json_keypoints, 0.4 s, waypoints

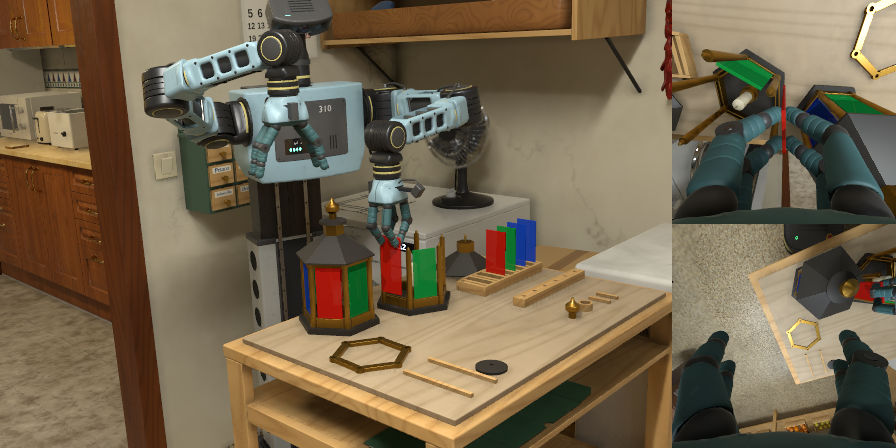R 524 -220 373, 0 0 -100, 0 100 0, 112, tips 19 -66 131, 19 66 131, -19 66 131, -19 -66 131. L 474 19 180, 0 1 -100, 40 -92 -1, 0, tips 19 7 131, 19 -8 131, -19 -7 131, -19 7 130. Base. Camera 1912 -742 616, -89 39 -24, 42 91 -6
{"right": {"points": [524.6, -219.9, 493.4, 524.4, -285.7, 373.4, 524.4, -154.0, 373.5], "thumb": [18.6, -65.9, 131.2], "index": [18.6, 65.7, 131.2], "middle": [-18.6, 65.7, 131.2], "ring": [-18.6, -65.7, 131.2]}, "left": {"points": [474.3, 18.5, 299.6, 478.3, 10.0, 179.5, 470.4, 28.4, 179.6], "thumb": [18.7, 6.6, 130.9], "index": [18.6, -7.9, 130.6], "middle": [-18.6, -7.1, 131.1], "ring": [-18.6, 7.5, 130.2]}, "base": [0.0, 0.0, 0.000]}

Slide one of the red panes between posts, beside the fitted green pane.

{"right": {"points": [524.5, -219.9, 493.5, 524.2, -285.7, 373.4, 524.2, -154.0, 373.5]}, "left": {"points": [474.0, 19.4, 293.5, 478.3, 10.7, 173.5, 470.4, 29.1, 173.5], "thumb": [18.7, -6.0, 125.0], "index": [18.6, 10.1, 121.6], "middle": [-18.6, 12.6, 120.4], "ring": [-18.6, -9.5, 120.9]}}
